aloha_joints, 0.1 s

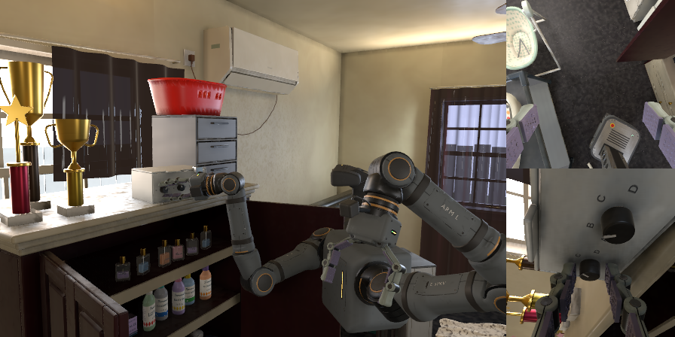R joints 69 -20 102 -45 -88 77, 629 -226 555, 89 -43 -15, -24 -15 -96, 33. L joints 48 121 107 114 -108 -142, 304 463 479, 39 20 -90, 48 -88 2, 106. Torso joints 865. Camera 604 1057 762, -20 -97 -11, -98 20 1
[0.844, 2.107, 1.864, 1.998, -1.890, -2.474, 1.00, 1.211, -0.344, 1.779, -0.784, -1.543, 1.339, 0.31, 0.865]

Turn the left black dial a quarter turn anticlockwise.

[0.845, 2.104, 1.863, 1.996, -1.892, -2.474, 1.00, 1.212, -0.345, 1.779, -0.784, -1.542, 1.339, 0.13, 0.865]
